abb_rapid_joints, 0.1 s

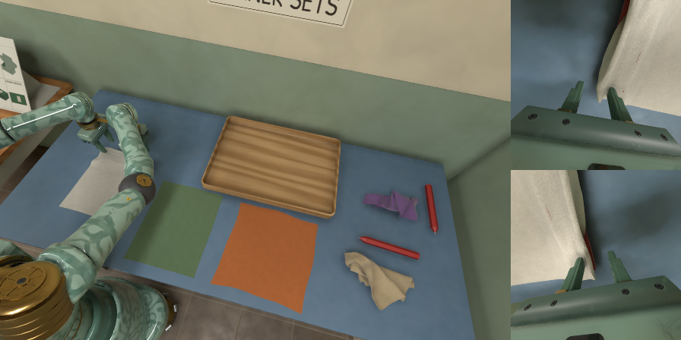R joints 72 4 -60 53 90 -115 -10, 595 -70 39, -1 0 -100, 100 -2 -1, 44. L joints 75 8 -68 55 95 -108 -15, 602 83 41, 1 -1 -100, -100 3 -1, 44. Torso joints 286. Base. Camera 118 -584 874, 53 7 -85, 22 -97 5
T_ROB_R: MoveAbsJ [71.6,4.1,-59.9,53.2,89.7,-114.7,-10.3], vmax, fine, tool0;
T_ROB_R: g_MoveTo 43.7;
T_ROB_L: MoveAbsJ [75.0,8.4,-68.2,55.1,94.7,-107.7,-15.0], vmax, fine, tool0;
T_ROB_L: g_MoveTo 44.3;
Set_torso [285.6];
Set_base [0.0,0.0,0.0];

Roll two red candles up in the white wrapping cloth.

T_ROB_R: MoveAbsJ [71.7,3.7,-60.0,52.8,89.5,-114.6,-10.3], vmax, fine, tool0;
